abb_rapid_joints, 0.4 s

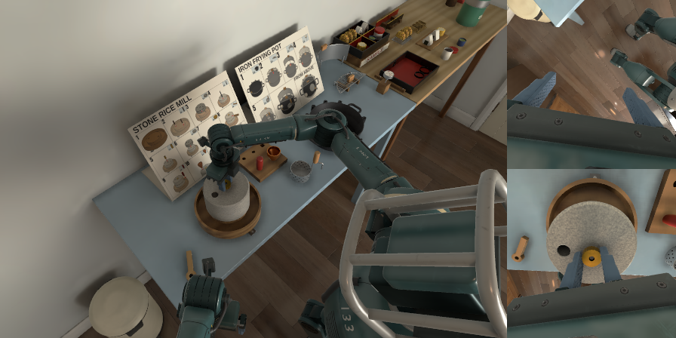R joints 92 39 -89 79 -89 92 -137, 545 -237 164, -1 0 -100, -7 -100 0, 28. L joints 125 42 -111 122 -67 80 1, 359 147 233, 0 1 -100, -95 -30 0, 110. Torso joints 429. Base. Camera 214 267 1032, 25 -55 -80, -90 -44 1
T_ROB_R: MoveAbsJ [91.6,39.4,-89.1,78.6,-88.9,92.5,-136.8], vmax, fine, tool0;
T_ROB_R: g_MoveTo 28.3;
T_ROB_L: MoveAbsJ [124.5,42.0,-111.4,121.6,-67.0,80.4,0.6], vmax, fine, tool0;
T_ROB_L: g_MoveTo 110.0;
Set_torso [429.1];
Set_base [0.0,0.0,0.0];

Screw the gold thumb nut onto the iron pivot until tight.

T_ROB_R: MoveAbsJ [91.5,39.4,-89.0,78.4,-88.9,92.7,-126.2], vmax, fine, tool0;
T_ROB_R: g_MoveTo 23.3;
Set_base [0.0,0.1,0.0];
